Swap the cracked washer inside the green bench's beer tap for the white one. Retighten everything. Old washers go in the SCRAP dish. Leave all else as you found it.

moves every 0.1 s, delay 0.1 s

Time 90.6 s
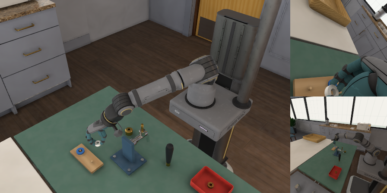C539 R457691417500600499400500501016t513524604i520552605m505552606e555628449

R560466524501465500500
R553480522500471499500
R541491517501479499500e504475567
R532498513501485498500e490485565
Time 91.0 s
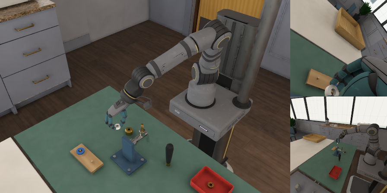C539 R477678425499600500408498461016t513524604i520552605m505552605e565608474

R529500512501487498500e476492573
R529500512500487498500e471500575
R534501514500485499500e475507572
R535503514500484500500
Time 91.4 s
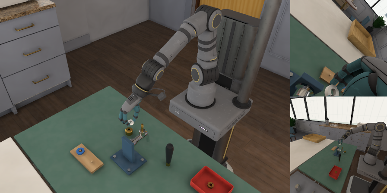C539 R490678430501600500418501443016t513524604i520552605m505552605e557605505

R527508511500488501500
R515513506500493501500
R505512502
hold
